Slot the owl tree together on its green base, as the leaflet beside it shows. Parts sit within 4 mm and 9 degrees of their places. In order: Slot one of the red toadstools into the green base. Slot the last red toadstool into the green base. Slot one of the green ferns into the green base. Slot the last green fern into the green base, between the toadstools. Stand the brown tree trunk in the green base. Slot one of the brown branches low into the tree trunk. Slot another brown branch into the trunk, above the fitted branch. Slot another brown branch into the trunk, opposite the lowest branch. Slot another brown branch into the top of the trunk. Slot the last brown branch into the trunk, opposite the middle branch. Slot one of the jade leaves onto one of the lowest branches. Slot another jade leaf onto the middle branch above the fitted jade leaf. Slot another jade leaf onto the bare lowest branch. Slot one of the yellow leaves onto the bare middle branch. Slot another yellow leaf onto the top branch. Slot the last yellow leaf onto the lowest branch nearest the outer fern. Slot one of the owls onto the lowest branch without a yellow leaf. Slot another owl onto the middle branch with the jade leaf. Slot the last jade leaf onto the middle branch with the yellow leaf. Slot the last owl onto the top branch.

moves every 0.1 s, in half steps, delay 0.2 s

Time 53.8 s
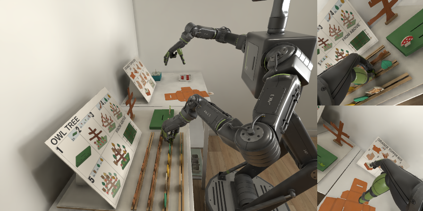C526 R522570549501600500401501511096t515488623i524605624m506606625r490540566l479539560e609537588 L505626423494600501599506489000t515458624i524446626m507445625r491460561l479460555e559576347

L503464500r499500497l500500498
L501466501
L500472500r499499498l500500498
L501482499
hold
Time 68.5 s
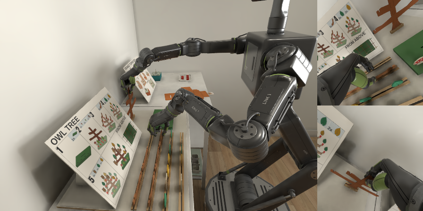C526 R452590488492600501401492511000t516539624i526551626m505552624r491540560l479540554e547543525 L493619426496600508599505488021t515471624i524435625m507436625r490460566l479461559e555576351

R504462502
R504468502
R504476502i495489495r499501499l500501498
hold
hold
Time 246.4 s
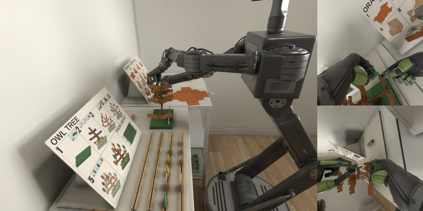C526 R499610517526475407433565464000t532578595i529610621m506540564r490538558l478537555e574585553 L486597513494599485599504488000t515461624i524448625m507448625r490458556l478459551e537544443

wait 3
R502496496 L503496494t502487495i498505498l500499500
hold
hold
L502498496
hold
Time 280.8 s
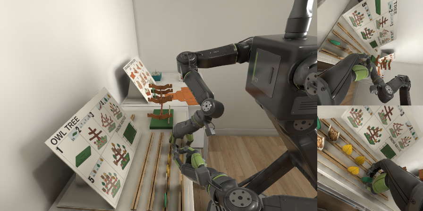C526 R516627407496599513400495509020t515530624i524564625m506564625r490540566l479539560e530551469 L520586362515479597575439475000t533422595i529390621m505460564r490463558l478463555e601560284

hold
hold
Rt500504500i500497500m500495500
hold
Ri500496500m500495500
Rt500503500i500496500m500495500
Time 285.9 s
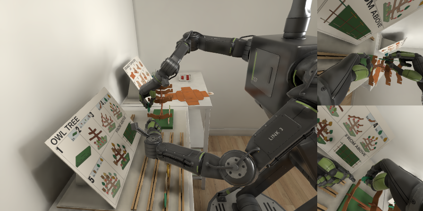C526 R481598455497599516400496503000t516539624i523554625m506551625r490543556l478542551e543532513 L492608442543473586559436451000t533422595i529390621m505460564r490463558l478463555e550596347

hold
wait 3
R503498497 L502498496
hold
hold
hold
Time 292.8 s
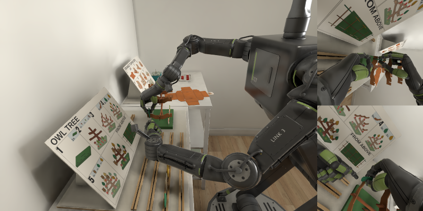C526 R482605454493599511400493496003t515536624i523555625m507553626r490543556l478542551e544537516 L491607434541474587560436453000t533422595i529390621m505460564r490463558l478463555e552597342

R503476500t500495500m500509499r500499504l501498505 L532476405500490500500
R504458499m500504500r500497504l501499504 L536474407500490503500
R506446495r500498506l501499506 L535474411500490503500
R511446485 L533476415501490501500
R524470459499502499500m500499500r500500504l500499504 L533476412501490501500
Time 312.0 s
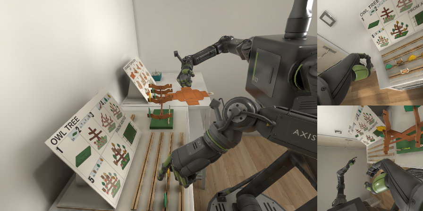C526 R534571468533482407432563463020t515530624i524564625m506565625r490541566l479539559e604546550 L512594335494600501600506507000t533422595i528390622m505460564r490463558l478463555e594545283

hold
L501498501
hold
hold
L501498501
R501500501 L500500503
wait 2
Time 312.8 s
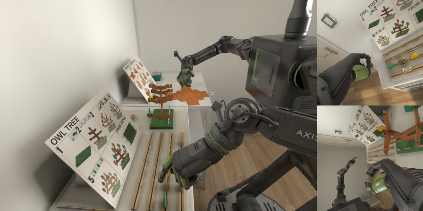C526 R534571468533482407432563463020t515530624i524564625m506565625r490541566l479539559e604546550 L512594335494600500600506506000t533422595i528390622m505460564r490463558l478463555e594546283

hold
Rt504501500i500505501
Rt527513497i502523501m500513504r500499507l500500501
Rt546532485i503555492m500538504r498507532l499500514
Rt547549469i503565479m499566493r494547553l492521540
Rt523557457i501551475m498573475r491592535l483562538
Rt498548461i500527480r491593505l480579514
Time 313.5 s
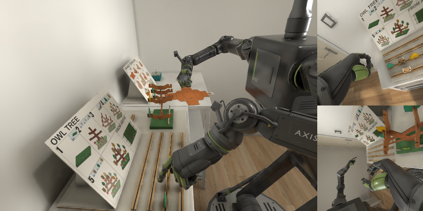C526 R534571468533482407432563463033t551547618i526601624m506588630r490541585l479538567e604546550 L512594335494600500600506506000t533422595i528390622m505460564r490463558l478463555e594546283

Rt491527477r499559483l484563490
Rt494508493i500502498m500505495r501518487l493528485
Rt496496506i501494506m500481513r502497502l498505495
Rt492488514i502483514m500424519r504447516l503479512
Rt483483517i502478516m501394483r507405491l514435508
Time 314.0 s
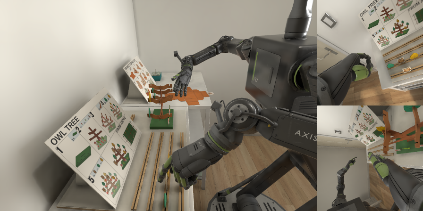C526 R534571468533482407432563463029t561601575i527639601m505650605r482638604l458619589e604546550 L512594335494600500600506506000t533422595i528390622m505460564r490463558l478463555e594546283

Rt477483513i501476514m501412448r507410453l520421475
Rt480488508m501459445r505449443l515442454
Rt489493504i500493504l508479459
Rt496498499i500498502m500500492r500500489l503500481
Rt499498499i500499501m500501494r500501494l501501494
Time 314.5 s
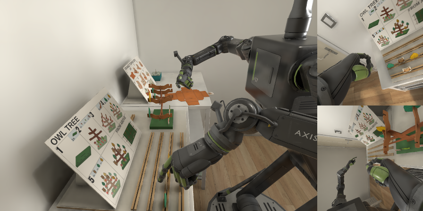C526 R534571468533482407432563463000t535580595i529611620m505539572r490536568l477536565e604546550 L512594335494600500600506506000t533422595i528390622m505460564r490463558l478463555e594546283

Rr500501495 Lt500502502
Rr500501496 Lt498516516i499501501m500502512r500500501
Lt494543530i497503502m500490541r500500502
Lt487569528i496504502m500459557r500498505l501500501
Lt486573515m501435548r500499504l501499504
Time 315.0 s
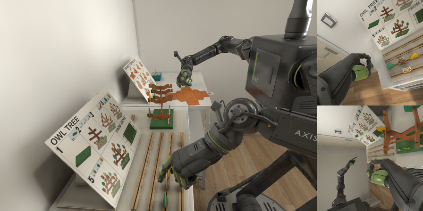C526 R534571468533482407432563463000t533578594i529610622m505540564r490537559l478537555e604546550 L512594335494600500600506506000t533429603i528390622m505462570r490463559l478463555e594546283

Lt487553501i498502501m501442523
Lt492529496r500500502
Lm500488499
Lr500499501l500499501
Lr500499501 B500497498
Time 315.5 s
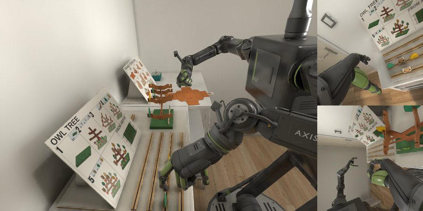C526 R534571468533482407432563463000t533578595i529610622m505540564r490537559l478537555e604546550 L512594335494600500600506506096t516510624i524394624m506396626r490461564l479462559e594546283

Lr500499501 B500487492
Lr500499501 B499473483
Lr500499501 B498460474
B498451468
B498446466
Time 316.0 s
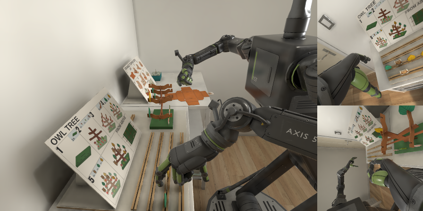C526 R536570477530483406430563466000t533578595i529610622m505540564r490537559l478537555e611546560 L509595345494600501600506503096t515512623i524394624m506394626r490460565l478461560e588546294

B498447467
R503496492 B498453471
B498463476
B499475484
B499489492
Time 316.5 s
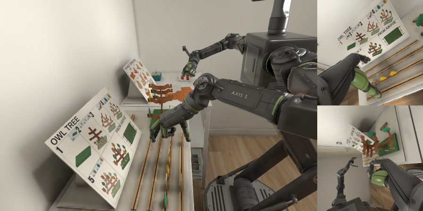C526 R547571516519482404427563474000t533578595i529610622m505540564r490537559l478537555e630546586 L505593388494600500599506491096t515512623i524394624m506393626r490460566l478461560e577546324

hold
hold
hold
hold
hold
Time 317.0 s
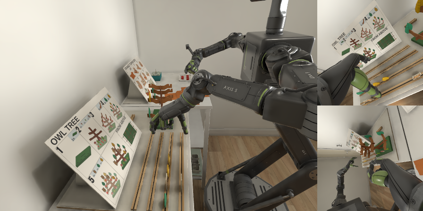C526 R550570520517482403426563476000t533578595i529610622m505540564r490537559l478537555e632546589 L504594392494600501599506489096t515512623i524394624m506393626r490460566l478461560e576546327

hold
hold
hold
hold
R489498494496502493500 L499518499t500485501i500511501m500511500
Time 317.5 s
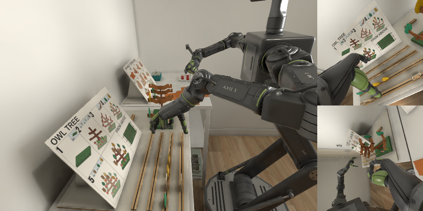C526 R550571521517482403426563476000t533578595i529610622m505540564r490537559l478537555e632546589 L504594394494600501599506489096t515512623i524394624m506393626r490460566l478461560e576546328

R475500490494506484500 L496538498t500484501i500512501m500512500
R460500486491510478500 L492556500t500485501i500513501m500511500
R450500481487512474500 L492564500t500488500i500511500m500511500
R446500479487512471500 L496560498t500486500i500511500m500512500
R447500478487512468500 L497550497t500486500i500510500m500512500
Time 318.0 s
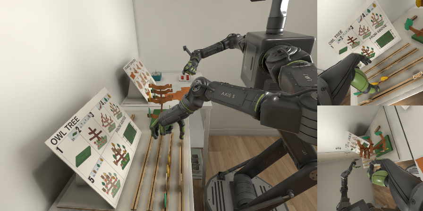C526 R543571518509475404433570476000t533578595i529610622m505540564r490537559l478537555e626549589 L503603394494600501599506489075t515496624i524408626m506405626r490460566l478461560e575548328

R448500479486512470500 L500538500t500489500i500511500m500512500
R448500479486514470500 L500526500t500491500i500512500m500512500
R448500479486514470500 L501512499t500491500i500512500m500512500
R448500479487514468500 Lt500491500i500512500m500513500
R448498479487512468500 Lt501497499i500504499m500503499
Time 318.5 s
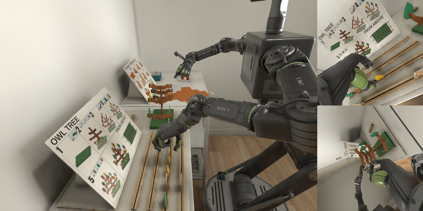C526 R527571513489463408453583472000t533578595i529610622m505540564r490537559l478537555e615555588 L502615393494600501599506489039t515479625i524425626m506424626r490460566l478461560e573551329

R447498478486512470500 Lt502483495i499510497m500509496r500500498l501500498
R447498478486514470500 Lt500497499i500504499m500503499r500500501l501500500
R447498478486514470500e451494488 Lt501484495i499510498m500510497r500500498l500500498
R448498479486512470500 Lt503477490i498514496m500513496r500500497l500500497
R448496479487512468500 L503498500t500500501i500499501m500500501r500500501l500500501
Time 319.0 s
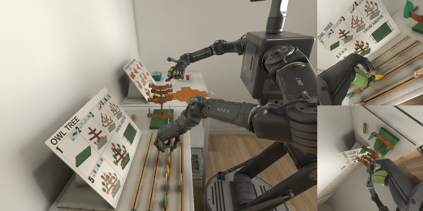C526 R511571508467458416474590465000t533578595i529610622m505540564r490537559l478537555e602556585 L502615393494600501599506489013t516465622i523438624m506436624r490460565l479461559e573551329

R450498478487512468500 Lt500494499i500502500m500503500r500500499l500500499
R451498477488512473500 Lt498517506i501492502m500491504r500500502l500500502
R456502470490508480500 Lr500500502l500500501
R462508462495506488500 Lt499514504r500500502
R473510465497504494500
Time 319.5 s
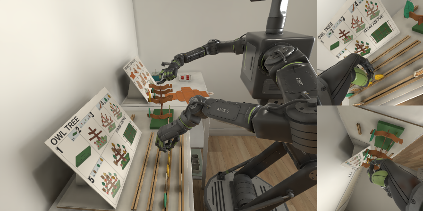C526 R496571502447460425494590456000t533578595i529610622m505540564r490537559l478537555e590554581 L502615393494600501599506489006t515461622i523440624m506440624r490460564l478461558e573551329

R485508475
R495504488
hold
hold
hold
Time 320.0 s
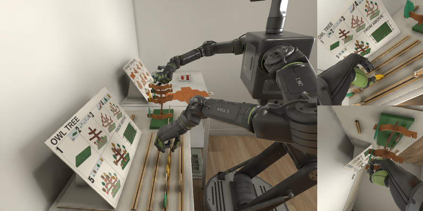C526 R490574495444461427497589454000t533578595i529610622m505540564r490537559l478537555e584555577 L502615393494600501599506489020t515471625i523436625m506436625r490460566l479461559e573551329

R503498500
L501506501
L503522503501502499500
L504534504
L503536503
L503532503
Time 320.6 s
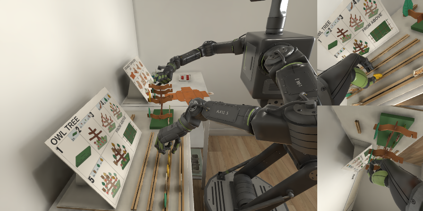C526 R490574495444461427497589454000t533578595i529610622m505540564r490537559l478537555e584555577 L502619394495600502599505488020t515471625i523436625m506436625r490460566l479461559e573552330

L503524500
L503514500
hold
hold
hold
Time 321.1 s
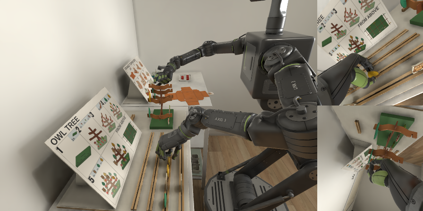C526 R490574495444461427497589454000t533578595i529610622m505540564r490537559l478537555e584555577 L502625394495600502599505488020t515471625i523436625m506436625r490460566l479461559e572555330

hold
hold
L501496501
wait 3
Lt500494500i500503500m500505500
hold
Lt500494500i500504500m500505500
Lt500495500i500504500m500505500
Lt500495500m500505500
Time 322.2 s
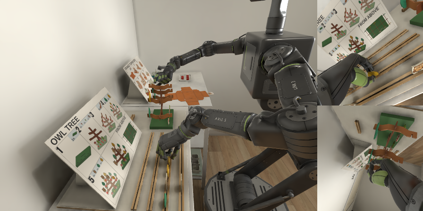C526 R490574495444461427497589454000t533578595i529610622m505540564r490537559l478537555e584555577 L502625394495600502599505488011t515465625i523439625m506440625r490460566l479461559e572555330

Lt500495500i500504500m500505500
Lt500495500i500504500m500505500
Lt500495500m500505500
Lt500499499i500504500m500500499
Li500505500
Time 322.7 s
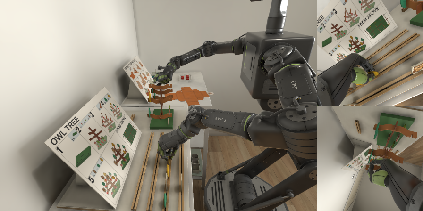C526 R490574495444461427497589454000t533578595i529610622m505540564r490537559l478537555e584555577 L502625394495600502599505488001t515461625i524444625m506446626r490460566l479461559e572555330

Lt500495498i500501499m500503498
Lt501489497i499501499m500507498r500500498l500500499
Lt502483495i499503498m500509498r500500497l501500497
Lt502483494i498506498m499508497
Lm499509496r500500497
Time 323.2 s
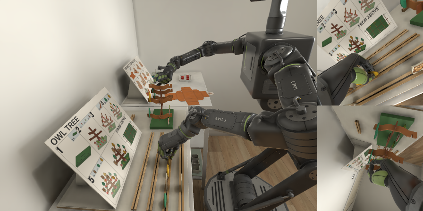C526 R490574495444461427497589454000t533578595i529610622m505540564r490537559l478537555e584555577 L502625394495600502599505488000t515459625i524445625m507446626r490460564l479461558e572555330

Lr500500497l501499498
L501492501m499509495l501500498
L503480500r500500497l500500498
L503468500r500500497l500500498
L503464500
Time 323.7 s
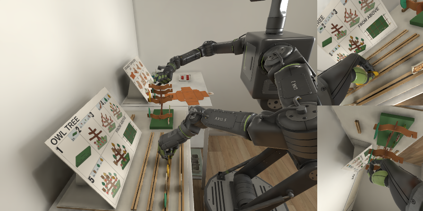C526 R490574495444461427497589454000t533578595i529610622m505540564r490537559l478537555e584555577 L502623394495600502599505488000t515459625i523445625m506446626r490460561l479461555e572554330

L503466500i499507497r500499498l500499498
L501472501
L501482501
Lt501485495r499499499l500499499
hold
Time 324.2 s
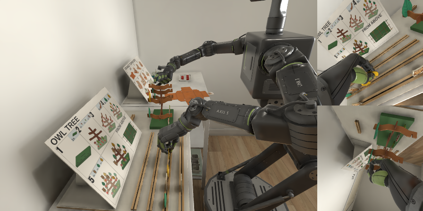C526 R490574495444461427497589454000t533578595i529610622m505540564r490537559l478537555e584555577 L502616394495600502599505488000t515459625i523445625m506447626r491459558l479460552e573552329

hold
Lr500499499l500499499
R503498500 L501494501
R500500497 L501476504
R496502493 L499456514
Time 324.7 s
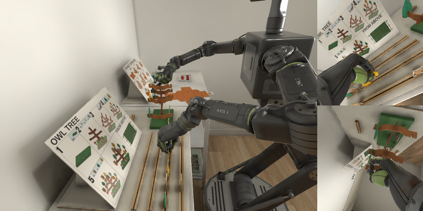C526 R490574495444461427497589454000t533578595i529610622m505540564r490537559l478537555e584555577 L502616394495600502599505488000t515459625i523445625m506447626r490458556l478458551e573551329

R493504490 L496446539
R491504490 L489446565500502500500
R489504488 L484448580e429524541
R491502487 L484450586500502503500e423520549
R493500487 L485450590500502503500e420518558
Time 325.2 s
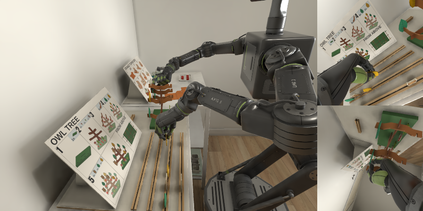C526 R488575492444461427497589454000t533578595i529610622m505540564r490537559l478537555e581557575 L500603406495600502599505487000t515459625i523445625m506447626r490458556l478458551e564554334

R496496490 L486452589
R499496493 L485450587500502500500
R499498496 L485452587500504500500
R500498497 L485452587i499506498m499510495r500499499
L485450587500502503500
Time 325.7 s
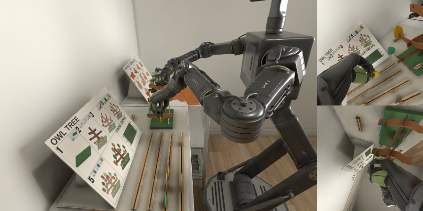C526 R486575489444461427497589454000t533578595i529610622m505540564r490537559l478537555e578557573 L495591430494600502599506485000t515459625i523445625m506447626r490458556l478458551e543558352

L485450587500502503500e444482584
L485452587e451476583
L485452587501502501500
L485452587
L484452586500502503500
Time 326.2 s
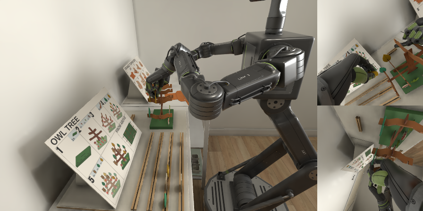C526 R486575489444461427497589454000t533578595i529610622m505540564r490537559l478537555e578557573 L490578453493600502598507483000t515459625i523445625m506447625r490457555l478458551e529553375

L485450584500504503500t500485494
L487452583
L488458579
L490470566500502503500e494470568
L491486552
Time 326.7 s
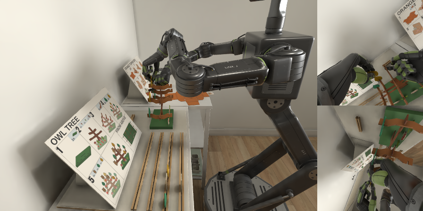C526 R486575489444461427497589454000t533578595i529610622m505540564r490537559l478537555e578557573 L485566476493600502598508481000t515459625i523445625m506447625r490457555l478458551e523545399

L495502527
L500510508
L501514499
L502510496
Lt500486495
